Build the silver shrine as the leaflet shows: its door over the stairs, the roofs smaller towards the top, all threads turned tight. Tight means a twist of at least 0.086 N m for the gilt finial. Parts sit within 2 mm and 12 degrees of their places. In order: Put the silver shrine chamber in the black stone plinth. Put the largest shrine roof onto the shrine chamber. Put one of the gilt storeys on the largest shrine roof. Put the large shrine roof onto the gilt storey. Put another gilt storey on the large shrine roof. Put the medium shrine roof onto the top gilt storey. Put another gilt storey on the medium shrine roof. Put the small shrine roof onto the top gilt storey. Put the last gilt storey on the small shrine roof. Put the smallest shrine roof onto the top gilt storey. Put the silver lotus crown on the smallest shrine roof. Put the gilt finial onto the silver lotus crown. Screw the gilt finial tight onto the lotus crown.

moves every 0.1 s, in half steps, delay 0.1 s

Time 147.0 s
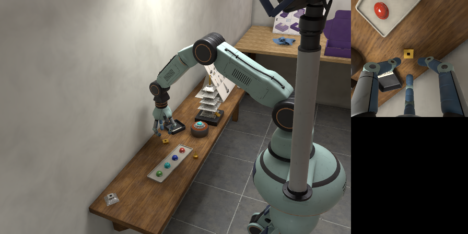C532 R472726566500600500403500523043t500471646i525515646m475515646e524603528

R504546498
R500536500
R500530500
R500524500
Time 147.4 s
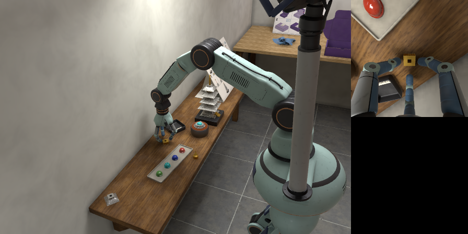C532 R472734565500600500403500523043t500471646i525515646m475515646e522609529

hold
R500504500
R500500500
hold
hold
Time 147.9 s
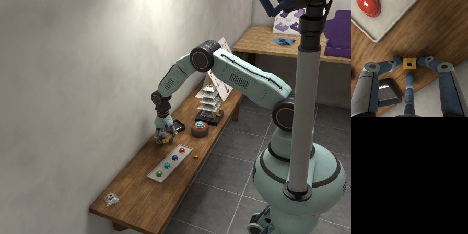C532 R472735565500600500403500523043t500471646i525515646m475515646e522610530

hold
Rt500512500i490494500m509494500
hold
Rt500512500i490494500m510494500
Rt500499499i501500499m510494500
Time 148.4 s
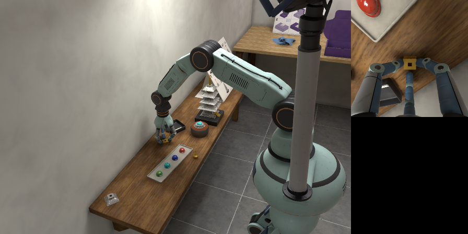C532 R472735565500600500403500523027t500479648i519513648m483510647e522610530

Rt500504498i495495497m502499499
Rt500507496i491492494m504498496
Rt500510497i489492495m504498496
Rt500510496i490491495
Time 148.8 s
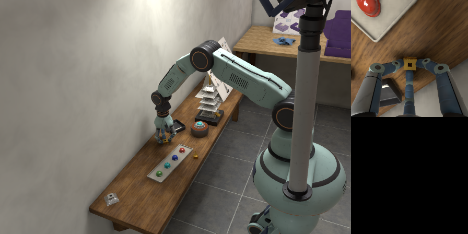C532 R472735565500600500403500523022t500479647i518513646m488507644e522610530

R500492500
R500476500i492489496
R500462500
R500456500
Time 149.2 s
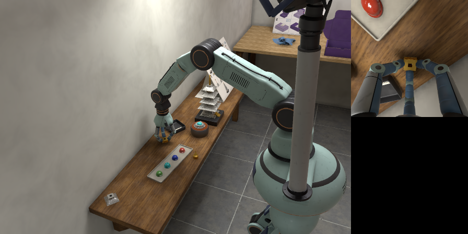C532 R472731565499600500403499523021t500480647i518513647m489507644e523607529

R500462500
hold
R500496500i492488495
hold
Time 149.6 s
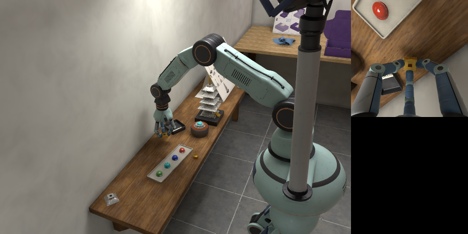C532 R472726566500600500403500523021t500480647i518513647m489507644e524603528

hold
R515480521500504500500
R528460543500508500500
R536446559498512499500
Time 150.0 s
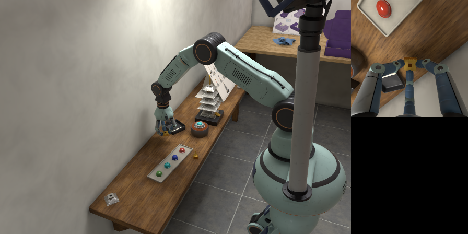C532 R476720572500600500404500527021t500480647i518513647m489507643e527601530

R540440564498516499500
R540436567500518500500i492487495m502500499
R543436566500516500500
R545434567500516500500
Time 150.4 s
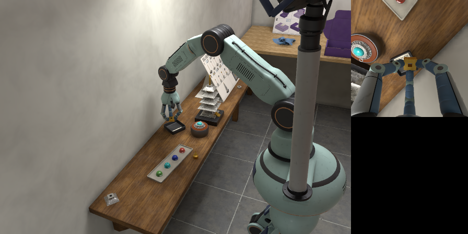C532 R485706586499600499408500539021t500480647i519512647m490507643e535595534

R546436563498516499500
R550434561498518499500
R554434559500518500500
R557434554500516500500
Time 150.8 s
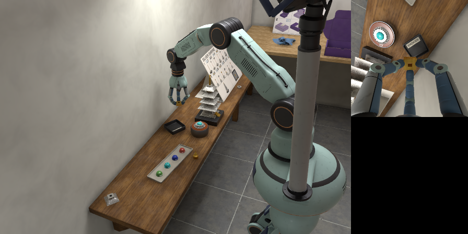C532 R496691600499600499414500550021t500480647i519512647m490507643e544590538

R559434551498516499500m500499500
R560436546500516497500
R566434546501518498500
R568436539500518500500
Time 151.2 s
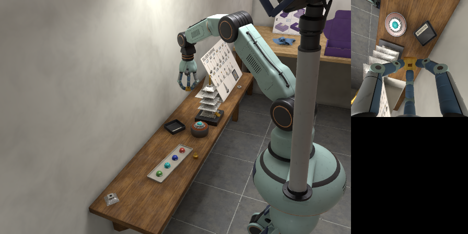C532 R509679609499600499420500560021t500480647i519512647m489507643e552585540

R570436536498516499500
R570438533498516499500
R570438533498516499500
R574440534498516499500
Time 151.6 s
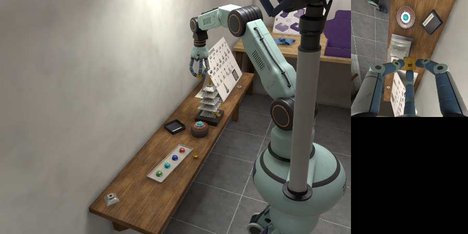C532 R526663617499600497429501570021t500480647i519512647m489507643e561581541

R571450532500516500500
R548490523501514498500
R525524513500510497500
R510526507498506499500
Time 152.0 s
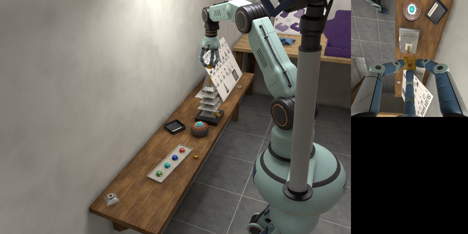C532 R535662622499600497436502577021t500480647i519512647m489507643e566581543

R503508502500502500500
hold
hold
hold
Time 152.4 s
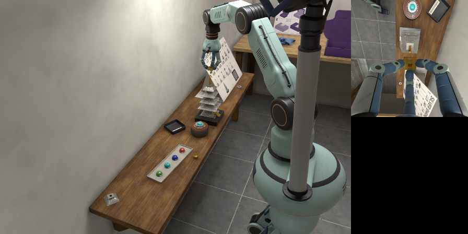C532 R536662622499600497436501577021t500480647i519512647m489507643e566581543

hold
hold
R495506484500502500500
R490512473500506500500
R491514479
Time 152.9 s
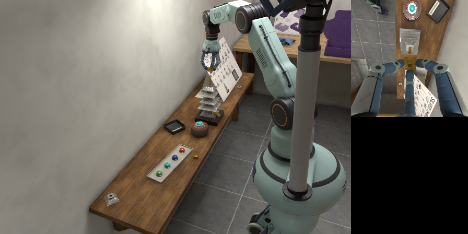C532 R534664618499600498438501579021t500480647i519512647m489507643e565579541

R495514489500502500500
R500514497
R500514500
R500514500
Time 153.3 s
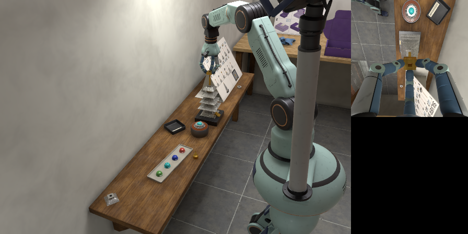C532 R534667617499600497438502579021t500480647i519512647m489507643e565579541

R500512500
hold
R500502500
hold
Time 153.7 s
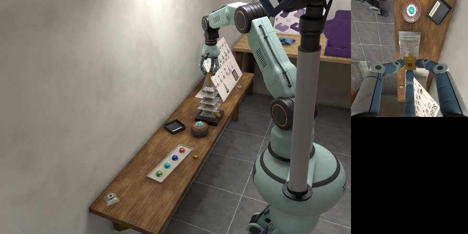C532 R534668617499600497438502579021t500480647i519512647m489507643e565579541

hold
R500510500
R500520500
R500524500
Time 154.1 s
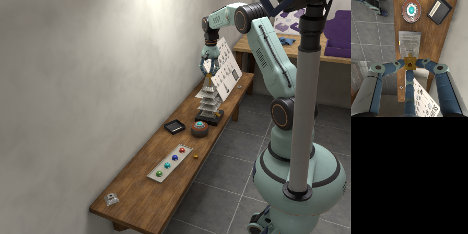C532 R534671617499600497438501579021t500480647i519512647m489507644e565580542

R500526500
R500534500
R500542500
R500540500
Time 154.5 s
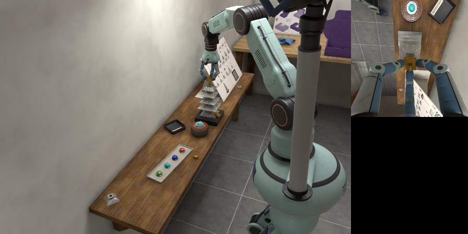C532 R534679618499600497438502579021t500480647i519512647m489507644e564582544

R498532499
R498518499
hold
hold
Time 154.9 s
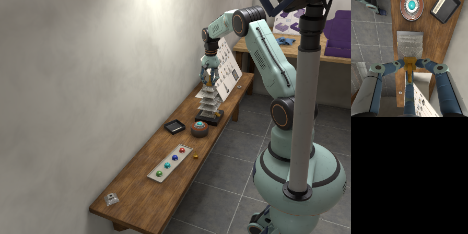C532 R534682617499600497438501579021t500480647i519512647m489507644e563583545

Rt500506498i492492496m500499500
Rt500502499i498497499m500499500
Rt500499500i501500500m499501500
Rt500497500i503501500m497502500
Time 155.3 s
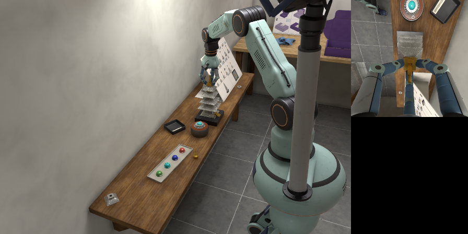C532 R534682617499600497438501579024t500478647i519514647m488507644e563583545

Rt500495500i505502500m496503500
Rt500491500i508503500m490506502
Rt500494499i506501499m490506502
Rt500497500i503500500m491505502
Ri500499500
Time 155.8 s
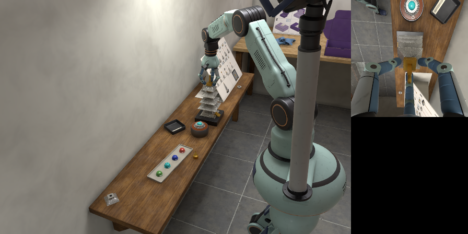C532 R534682617499600497438502579041t500470646i526515647m478513646e563583545

hold
hold
hold
R500472500t500503499i496498499m502499500
R500442500t500507498i492495497m506496498
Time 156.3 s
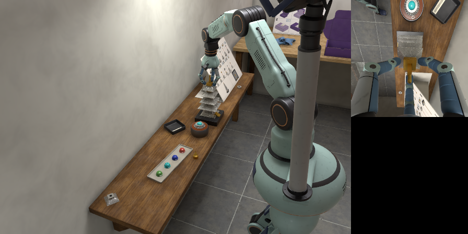C532 R534680617499600497438502579042t500471647i525514647m476514646e563583544

R496418495t500503499i497498499m502499500
R489412485t500499501i502501501m499501501
R467446461500498500500
R446490436502496501500m498501501
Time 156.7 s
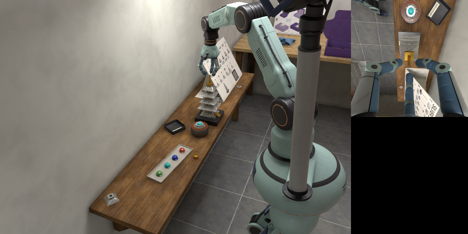C532 R531664613499600498438501578038t500473647i523513646m477514646e564576538

R433514422500494503500
R430524419500494503500
R430528419
R432528420499496502500
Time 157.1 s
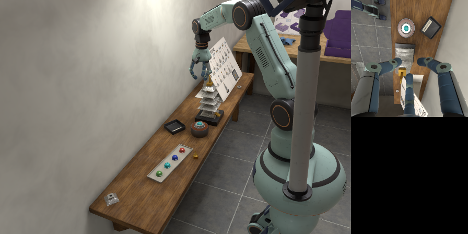C532 R517668598498600499435499576039t500472647i524514647m476514647e559571528

R431528418500494503500
R433526419502494501500
R431528418500494503500
R433528419500494503500
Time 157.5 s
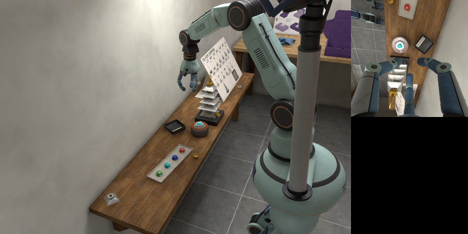C532 R502674580497600500432498574039t500472647i524514647m476514647e553570521

R435528420
R436528418500496503500
R436528418500494503500
R437528417500494503500
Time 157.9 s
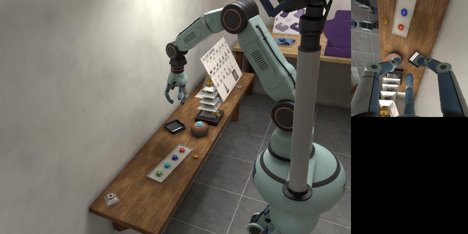C532 R488680562496600501430497571039t500472647i524514647m476514647e547571514

R435530416500494503500
R435532416
R437530417500496503500
R437530417500494503500
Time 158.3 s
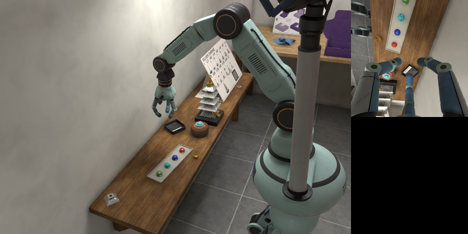C532 R472688541495600502427495568039t500472647i524514647m476514647e538574508

R437528417500494503500
R438528418500494503500
R437530417
R435530416500496503500
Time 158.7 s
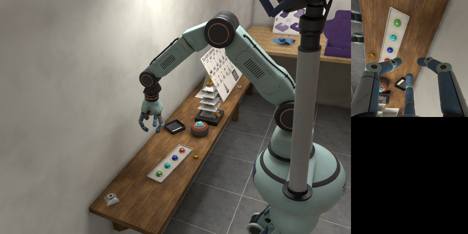C532 R458694523494600502424494565039t500472647i524514647m476514647e529580501

R435530416500494503500
R437530417500494503500
R437530417502494501500
R437530417502496501500
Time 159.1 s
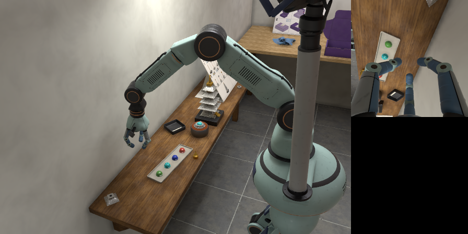C532 R444701504493600503422492562039t500472647i524514647m476514647e519589493

R440530416500496503500
R438528418500494503500
R437530417502494504500
R437532417502496504500
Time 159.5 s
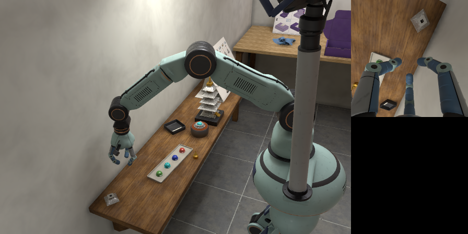C532 R430707486492600504419491559039t500472647i524514647m476514647e511601483

R437534417500496503500
R441538422500494503500
R459546448
R480552473500496503500
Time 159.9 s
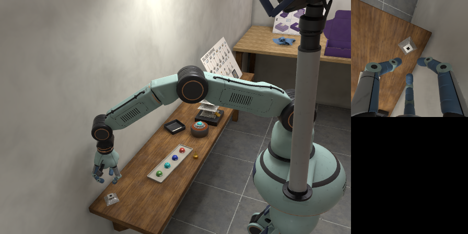C532 R418716470491599505418490556039t500472647i524514647m476514647e504620474

R491534491
hold
hold
hold
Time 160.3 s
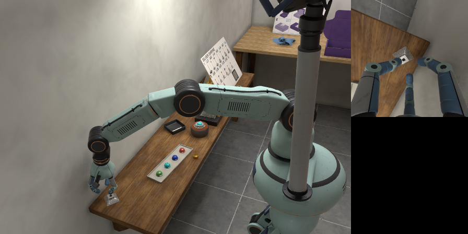C532 R417720469490599505417489555039t500472647i524514647m476514647e503623474

hold
hold
hold
R504522501
R508544503
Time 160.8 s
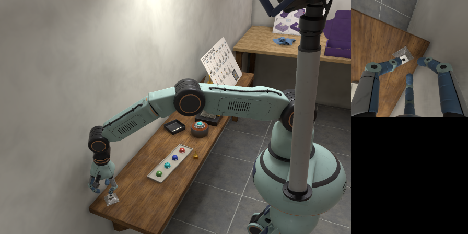C532 R418724469490599505417489555039t500472647i524514647m476514647e503624474

R505546504
R502538501
R500530500
R502524501
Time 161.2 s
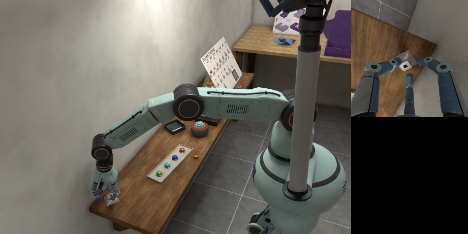C532 R418731469490599505417489555039t500472647i524514647m476514647e502629474

R500512500
R500504500
hold
hold
Rt500507500i494497500m505497500
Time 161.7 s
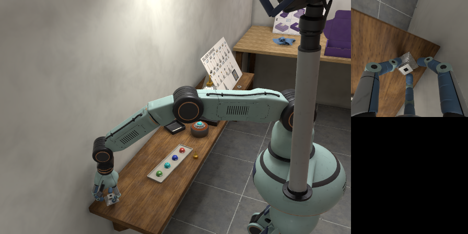C532 R418733469490599505417489555039t500472647i524514647m476514647e502630474

Rt500513500i489494500m511494500
Rt500513500i489494500m511494500
Rt500505499i496498499m504497499
Rt500503497i498499497m504495496
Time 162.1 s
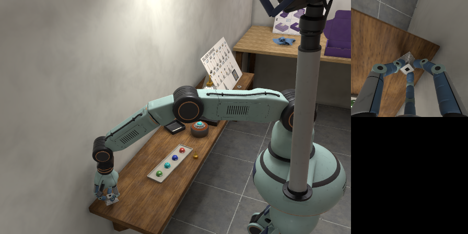C532 R418732469490599505417489555023t500481648i514509646m482513648e502630474

Rt500505495i496497495m508492493
R500500500t500506496i495497496
R500486500t500508497i495497498m509491496
R500468500t500509497
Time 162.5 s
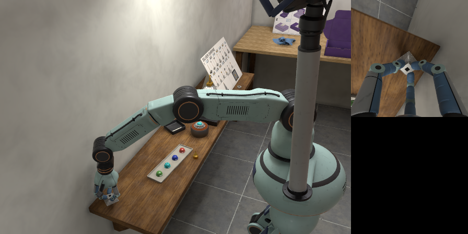C532 R418731469490599505417489555019t500481646i510506643m484513646e502629474

R500456500m507491497
R500456500
R500472500
hold
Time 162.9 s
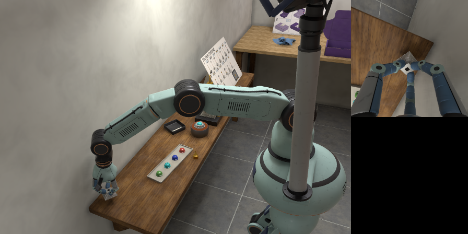C532 R418723469490599505417489555018t500481646i510506643m484513647e503623474

hold
R518488526500498500500
R537474554500496500500t500507497i497498498m506490495
R552464575501494498500
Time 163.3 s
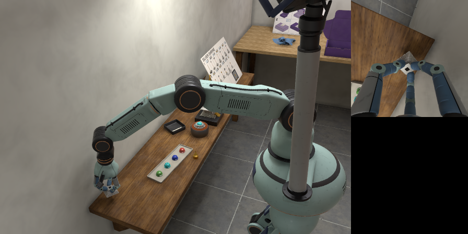C532 R423720477489599505416488553018t500481646i510506643m484512647e505616477

R560464581500492497500
R560462584500490497500
R560462584501490498500
R559464585501490498500
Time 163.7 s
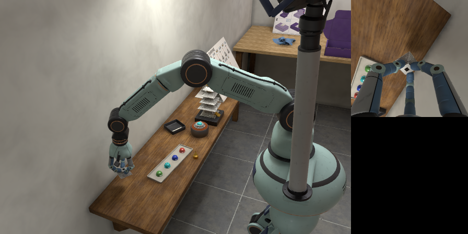C532 R435712493489599504413489548018t500481647i509506643m483512646e512599487

R559464585501490498500
R560462584500492497500
R559462582500492497500i498497499m506490496
R560462584502490497500
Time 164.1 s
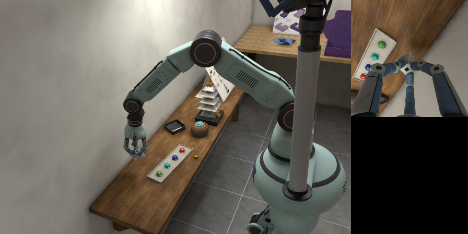C532 R448704512490599503410489541018t500481647i509505642m483512646e522587497

R560462584502490497500
R559462585500492497500
R559462585500492497500
R560462584501490498500
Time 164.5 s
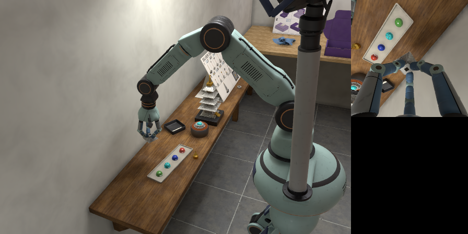C532 R463695533491600503406490534018t500480647i509504642m482511646e532579505

R560464584501490498500
R559462585501490498500
R558462584501492498500
R559462582501492498500
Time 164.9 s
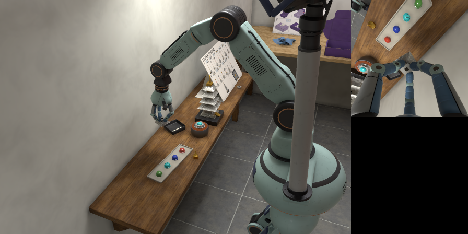C532 R475687549491600502404490528018t500480647i509504642m482511646e541573511

R560462584501490498500
R560464584501490498500
R560464584501492498500
R559462585501492498500
